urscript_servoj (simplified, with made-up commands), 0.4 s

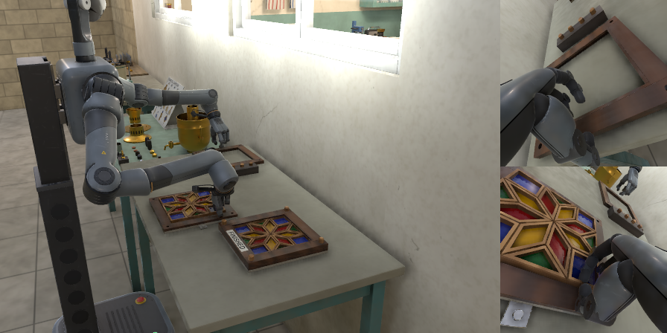R joints -22 47 5 119 84 -72 -64, 368 -321 836, 2 8 -100, 34 94 8, 0, tips 17 37 107, 25 54 108, 6 45 64, -14 43 56. L joints 43 41 -30 55 92 -77 -80, 628 294 848, 1 -2 -100, -14 99 -2, 28, tips 17 -16 108, 27 -77 109, 6 -44 75, -13 -40 67. Torso joints 710. Base. Camera -137 -1606 1547, 41 84 -37, 90 -44 -2
right: servoj([-0.3907, 0.8278, 0.0906, 2.0703, 1.4650, -1.2571, -1.1250])
right: rq_move(255)
right: set_thumb([0.017, 0.037, 0.107])
right: set_index([0.025, 0.054, 0.108])
right: set_middle([0.006, 0.045, 0.064])
right: set_ring([-0.014, 0.043, 0.056])
left: servoj([0.7434, 0.7242, -0.5246, 0.9660, 1.6028, -1.3500, -1.4026])
left: rq_move(182)
left: set_thumb([0.017, -0.016, 0.108])
left: set_index([0.027, -0.077, 0.109])
left: set_middle([0.006, -0.044, 0.075])
left: set_ring([-0.013, -0.040, 0.067])
set_torso([0.710])
set_base([0.000, 0.000, 0.0000])

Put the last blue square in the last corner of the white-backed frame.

right: servoj([-0.3930, 0.8307, 0.0966, 2.0787, 1.4678, -1.2608, -1.1181])
right: rq_move(251)
right: set_thumb([0.017, 0.034, 0.107])
right: set_index([0.025, 0.057, 0.109])
right: set_middle([0.006, 0.045, 0.063])
right: set_ring([-0.013, 0.043, 0.056])
left: servoj([0.7425, 0.7249, -0.5242, 0.9677, 1.6030, -1.3499, -1.4021])
left: set_index([0.026, -0.076, 0.109])
left: set_ring([-0.013, -0.040, 0.066])
